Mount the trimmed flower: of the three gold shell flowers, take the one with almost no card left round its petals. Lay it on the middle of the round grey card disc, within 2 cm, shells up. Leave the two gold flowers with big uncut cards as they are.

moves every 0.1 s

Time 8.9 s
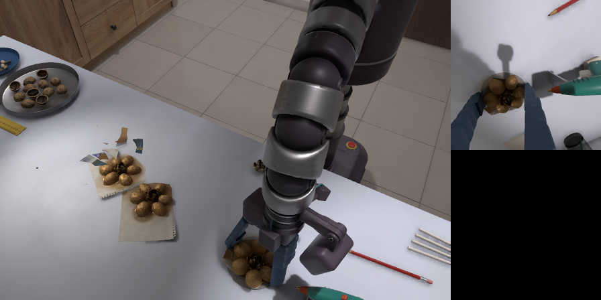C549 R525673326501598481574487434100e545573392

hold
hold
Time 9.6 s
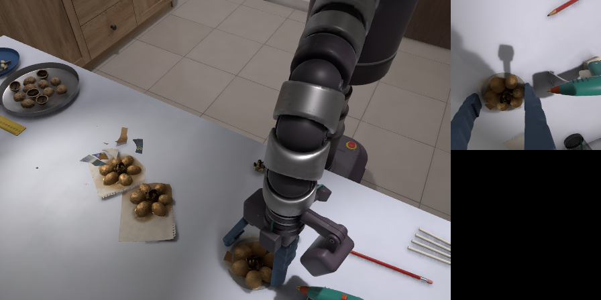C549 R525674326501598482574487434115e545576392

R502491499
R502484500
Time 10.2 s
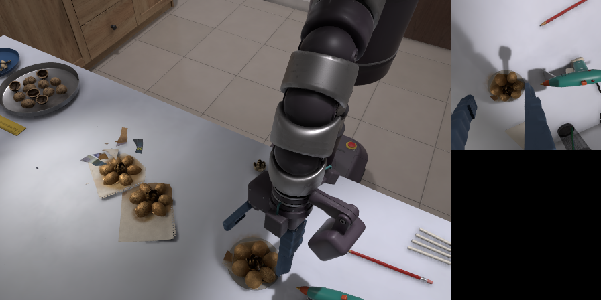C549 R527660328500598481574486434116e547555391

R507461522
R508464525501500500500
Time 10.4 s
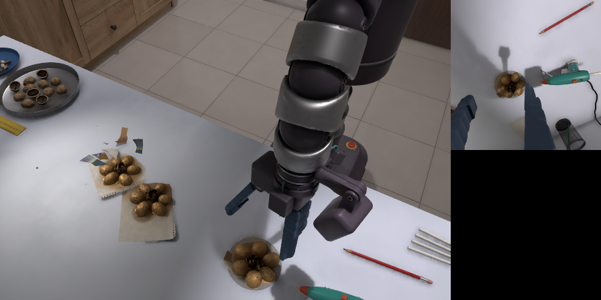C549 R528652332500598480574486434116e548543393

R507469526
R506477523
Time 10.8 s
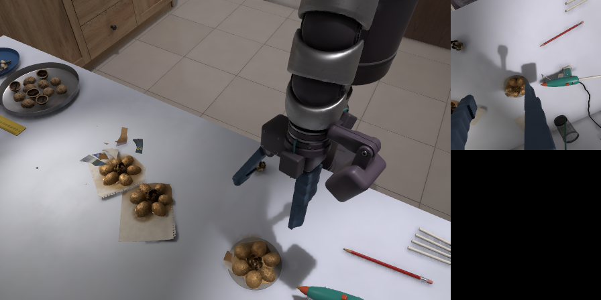C549 R531642341500598480574487434116e549527399

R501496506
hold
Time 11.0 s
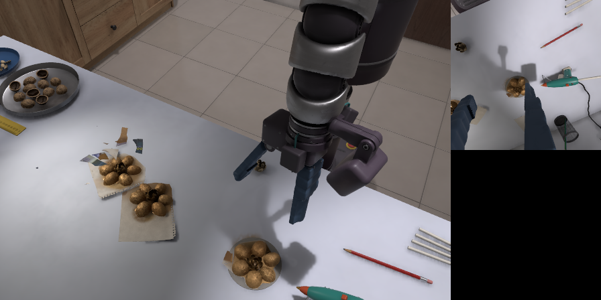C549 R532641342500598481574487434116e549526400

hold
hold
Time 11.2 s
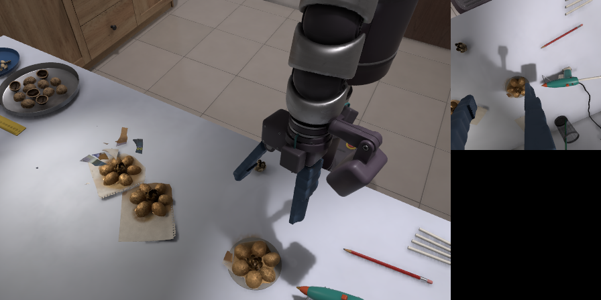C549 R532641342500598481574487433116e549527400

hold
hold
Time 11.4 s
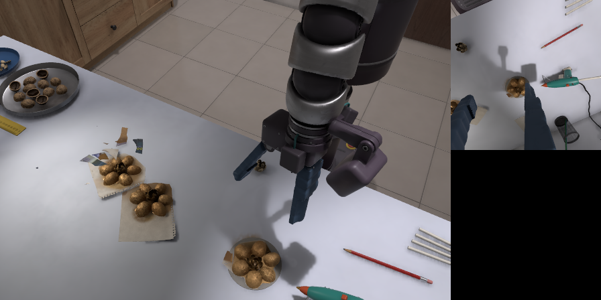C549 R532641342500598481574487433116e549527400

hold
hold
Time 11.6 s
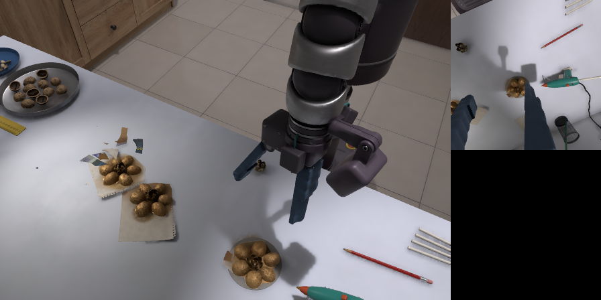C549 R532641342500598481574487433116e549527400

R500498501
hold
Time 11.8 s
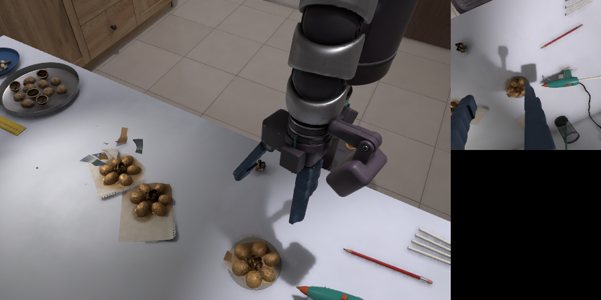C549 R532641342500598481574487433116e549527400

hold
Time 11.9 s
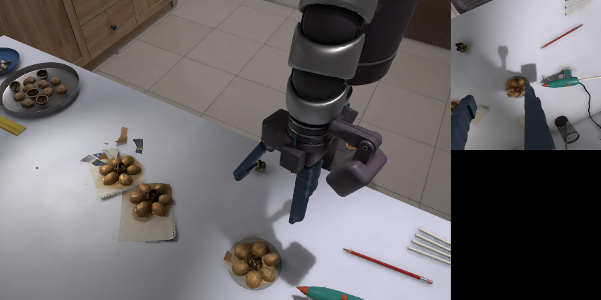C549 R532641342500598481574487433116e549527400

hold
hold
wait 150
done
